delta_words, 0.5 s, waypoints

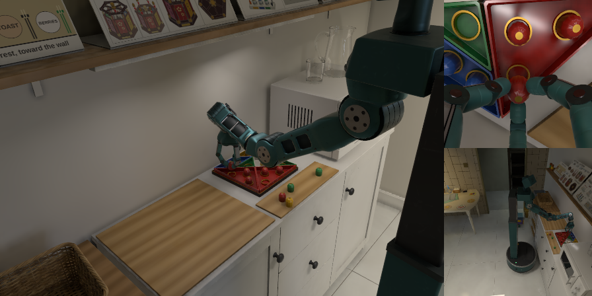R 8 702 1196, 0 100 -1, -54 0 -84, 20, tips 0 -18 152, 17 10 152, -15 9 152. Base. Camera 1568, -2 47 88, 100 4 0

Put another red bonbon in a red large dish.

R left 2 down 7 tipaway 1 ccw 1 close 15t500506498i493496497m508496497
